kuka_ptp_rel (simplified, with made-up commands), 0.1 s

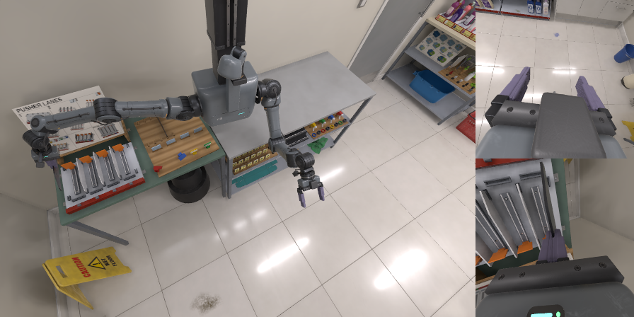R joints -13 115 -102 44 41 47 -63, 52 -961 1069, 3 -28 -96, 13 -95 28, 3. L joints 33 2 -9 105 20 -86 -11, 674 219 1087, 78 0 -62, 0 -100 0, 94. Torso joints 398. Base. Camera 849 -279 2075, -46 20 -87, 34 94 4

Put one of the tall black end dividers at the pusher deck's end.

R: PTP_REL {A1 3.20, A2 -4.29, A3 -0.58, A4 -5.59, A5 -2.63, A6 2.03, A7 -1.44}
R: GRIP(0.0)
L: PTP_REL {A1 0.02, A2 -0.02, A3 -0.05, A4 -0.05, A5 0.02, A6 0.05, A7 0.04}
